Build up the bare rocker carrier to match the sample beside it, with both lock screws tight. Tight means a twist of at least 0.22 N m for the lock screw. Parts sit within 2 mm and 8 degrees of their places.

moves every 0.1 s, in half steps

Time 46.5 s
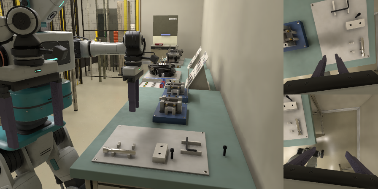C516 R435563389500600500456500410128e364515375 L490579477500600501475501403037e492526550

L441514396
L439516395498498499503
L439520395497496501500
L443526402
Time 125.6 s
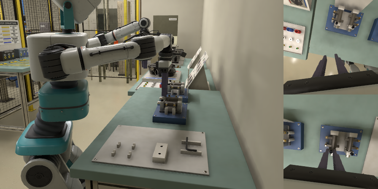C516 R528583545500600500476500403018e501518475 L505563631500600500516500401034e436524642

R500500500500388500500
R500500500498388499500
R500500500498388499500
R500500500500396500482
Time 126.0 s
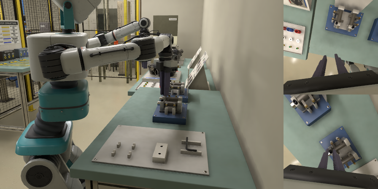C516 R528583545500600500566500425018e501519476 L505563631500600500516500401034e436524642

R500500500500436500500
hold
hold
hold
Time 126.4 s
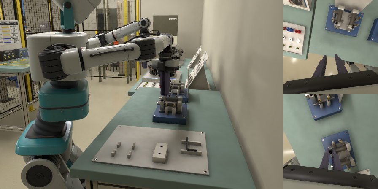C516 R528583545500600499578499438012e501519476 L505563630500600500516500401034e436524642

hold
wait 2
R500500500500548500500
R500500500500594500500e497488501
R500500500500610500500
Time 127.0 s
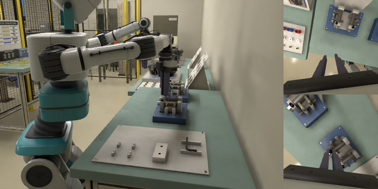C516 R528583545500600499552499415012e501518476 L505563630500600500516500401034e436524642

R500502500500612500500
R499502502502612501500
R499502502502612501500
R499502502500612500500
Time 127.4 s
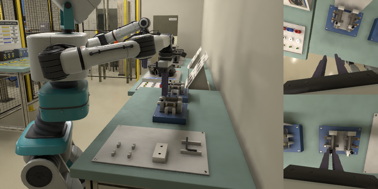C516 R528583545499600500459499409012e501517476 L505563630500600500516500401034e436524642

R499500502500612500500
R499502502500612500500
R499502502503612499500
R499502502501612498500
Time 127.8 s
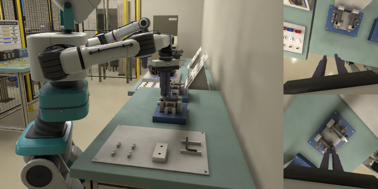C516 R528583545500600500404500471012e500516475 L505563630500600500516500401034e436524642

R499500502500612500500
R499500502502612501500
R499502502502612501500
R499502502500612500500
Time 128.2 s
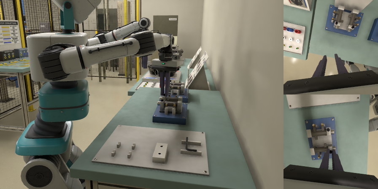C516 R528583545499600501416499554012e500514475 L505563630500600500516500401034e436524642

R499502502500612500500
R499502502500612500500e496486503
R499502502502612501500
R499502502500612500500
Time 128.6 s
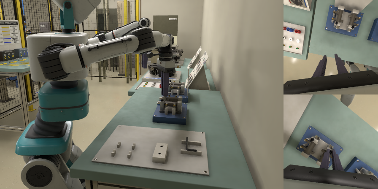C516 R528583545500600501475499597012e500512475 L505563630500600500516500401034e436524642

R499502502500612500500
R499500502500612500500
R499500502502612501500
R499500502500612500500
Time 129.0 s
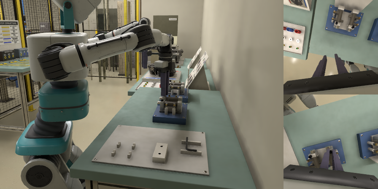C516 R528583545500600501557499582012e499509476 L505563630500600500516500401034e436524642

R500500500500612500500
R500502500500612500500
R500502500500604500510
R500500500500564500506
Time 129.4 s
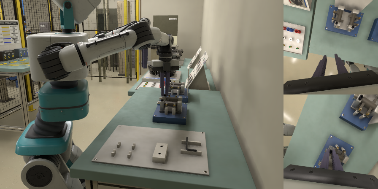C516 R528583545500600500600500507012e498507477 L505563631500600500516500401034e436524642

R500500500500522500500
hold
hold
R502500501
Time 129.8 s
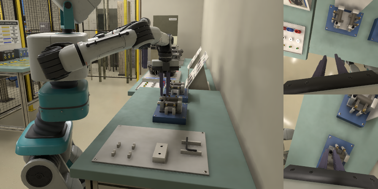C516 R528583545500600500600500503018e498507477 L505563631500600500516500401034e436524642

R502500501500492500500
R500500500500456500500
R500500500500414500500
R500500500500396500500
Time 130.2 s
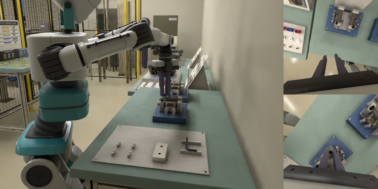C516 R528583545500600500593500537018e498508477 L505563631500600500516500401034e436524642

R500502500500394500500
R500502500500394500500
R500500500501394498500
R500500500500394500500
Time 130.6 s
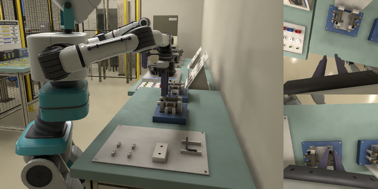C516 R528584545500600501528499596018e499511476 L505563631500600500516500401034e436524642

R500500500500394500500
R500500500500392500500
R500500500500392500500
R500500500500394500500
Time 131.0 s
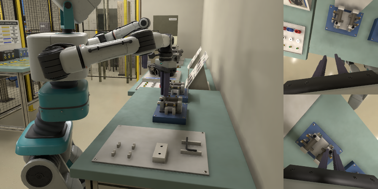C516 R528584545500600501448499586018e500513475 L505563631500600500516500401034e436524642

R500500500500394500500
R500500500500394500500
R500500500500394500500
R500500500500394500500
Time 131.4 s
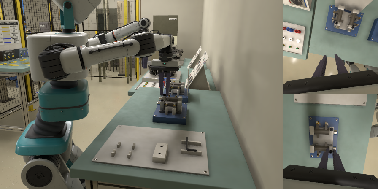C516 R528583545499600500402499521018e500515475 L505563631500600500516500401034e436524642

R500500500500394500500
R500500500500392500500
R500500500500392500500
R500500500500394500500
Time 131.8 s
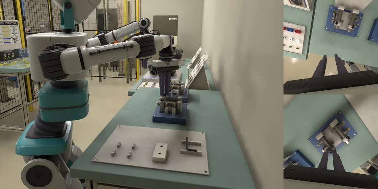C516 R528583545499600500418499443018e501517475 L505563631500600500516500401034e436524642

R500500500500402500482
R500500500500438500500
hold
hold
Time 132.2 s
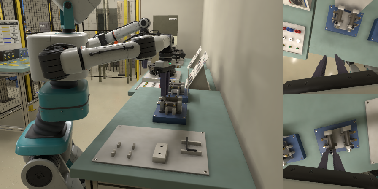C516 R528583545499600500445499417012e501518476 L505563631500600500516500401034e436524642

hold
hold
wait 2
R500500500500546500500e498490499
R500500500500590500500
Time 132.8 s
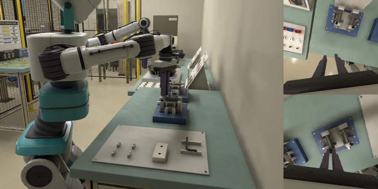C516 R528583545499600500426499432012e501517476 L505563631500600500516500401034e436524642

R500500500501604498500
R500500500501606498500
R500500500502608501500
R499500502502608501500
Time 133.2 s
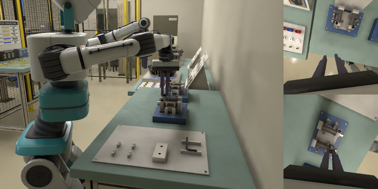C516 R528583545500600501400499507012e501515475 L505563631500600500516500401034e436524642

R500500500500606500500
R500500500500606500500
R500500500500608500500
R500500500500608500500
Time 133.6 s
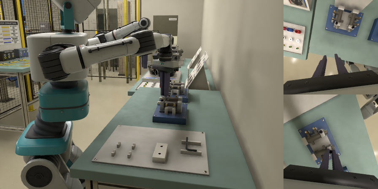C516 R528583545500600501437499578012e500514475 L505563630500600500516500401034e436524642

R500500500500606500500
R500500500501606498500
R500500500501608498500
R500502500502608501500e496484505
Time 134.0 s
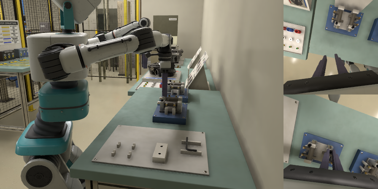C516 R528584545501600501514499599012e500512475 L505563630500600500516500401034e436524642

R499502502502606501500
R500502500500606500500
R500500500500606500500
R500502500500608500500
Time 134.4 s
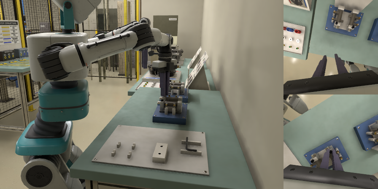C516 R528584545501600500582499558012e499508476 L505563630500600500516500401034e436524642

R500502500500608500500
R500502500501598498516
R502500501501560498500
R502500501500522500500
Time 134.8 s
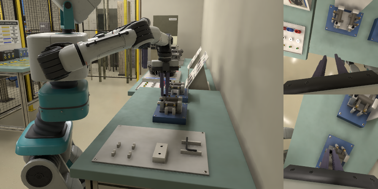C516 R528584545501600499600499505012e498507477 L505563630500600500516500401034e436524642

hold
hold
hold
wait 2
R500500500500452500500
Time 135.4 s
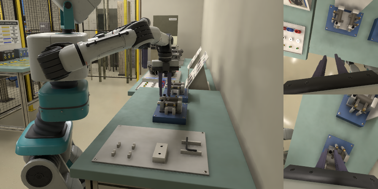C516 R528584545501600499600499503028e498507478 L505563631500600500516500401034e436524642

R500500500500402500497
R500502500500386500500
R499500502500388500500
R499500502500388500500
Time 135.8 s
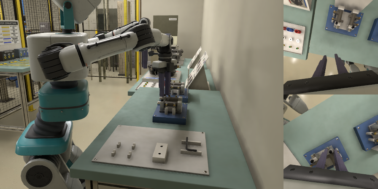C516 R528584545501600500568499574025e499509476 L505563630500600500516500401034e436524642

R500500500500386500496
R500500500500386500500
R500500500500386500500
R500500500501386498500
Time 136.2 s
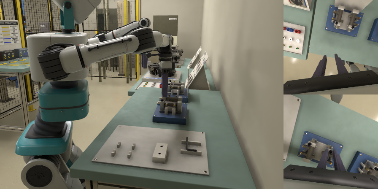C516 R528584545501600501498499600021e500512475 L505563630500600500516500401034e436524642

R500500500501386498497
R500502500498386499500
R499500502500396500482
R500500500500436500500
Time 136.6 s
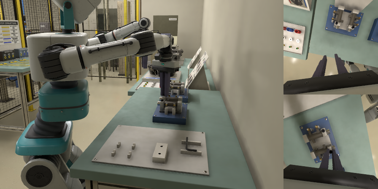C516 R528584545500600502417499556012e501514474 L505563631500600500516500401034e436524642

R499500502500478500500
hold
hold
hold
R499500502500548500500
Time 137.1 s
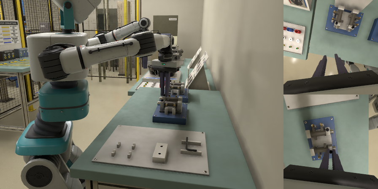C516 R528584545500600502412499548012e501515475 L505563630500600500516500401034e436524642

R500500500500596500500
R500500500502612501500
R500500500502614501500e496482503
R499500502500614500500
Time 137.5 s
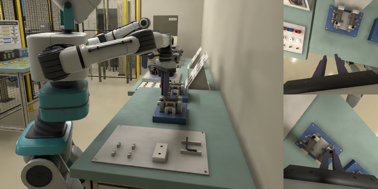C516 R528584545501600502462499592012e500512475 L505563630500600500516500401034e436524642

R499500502500614500500
R499500502500614500500
R499500502500614500500
R502500501500614500500
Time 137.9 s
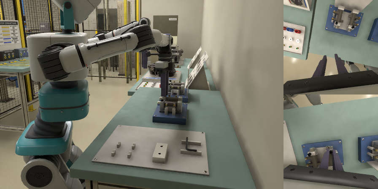C516 R528584545501600500556499583013e499509476 L505563630500600500516500401034e436524642

R502500501500614500500
R502500501500616500500
R500500500501608498516
R501500498501566498500
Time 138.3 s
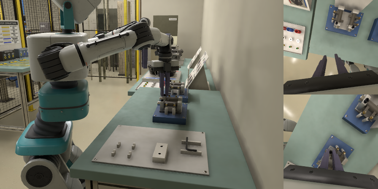C516 R528584545501600499599499513013e498507478 L505563631500600500516500401034e436524642

R501500498500522500500
hold
hold
hold
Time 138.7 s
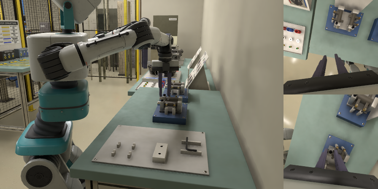C516 R528584545501600499600499503028e498507478 L505563631500600500516500401034e436524642

R500484500
R500466500
R500460500
R500466500
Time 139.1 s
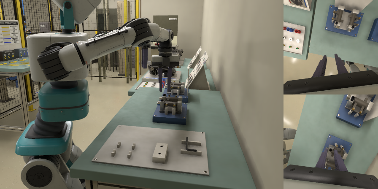C516 R528577545501600499600499503028e497505478 L505563631500600500516500401034e436524642

R500478500
hold
hold
hold
B496500496
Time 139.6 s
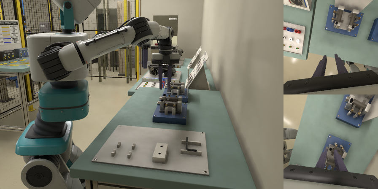C516 R528575545501600499600499503028e496503478 L505563631500600500516500401034e436524642

B484500483
B469501466
R495496496 L497496496 B456502452
L497496496 B448502445
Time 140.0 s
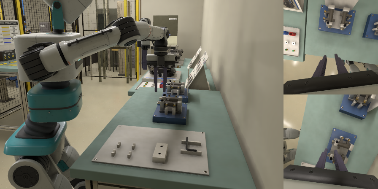C516 R522576535500600499600500496028e481503468 L504564622500600500509500400034e436524637

B447503443
R500500500 L500500500 B453503449
B464502460
B478500476
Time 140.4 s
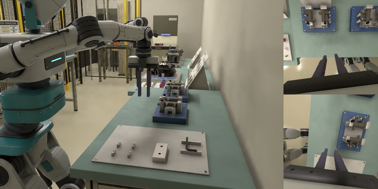C516 R500575512501600499598499479028e453503455 L499563601500600500492500400034e435524629

R504502502 L502502501
L501502503
hold
hold
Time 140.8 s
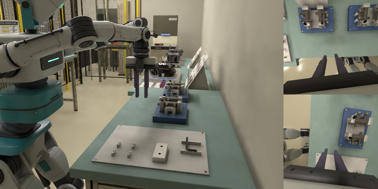C516 R499575511500600499597499477028e451503454 L499564600500600500490500400034e435524628

hold
hold
hold
R510502478500500496500
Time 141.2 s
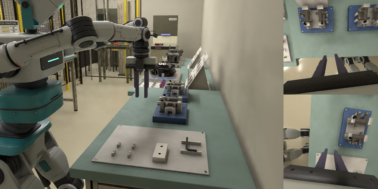C516 R499575510501600499597499477028e451503454 L498563600500600500490500400034e435524628

R522506455498500490496
R536510429497500483500
R548514410495498478493
R553516399496498476500
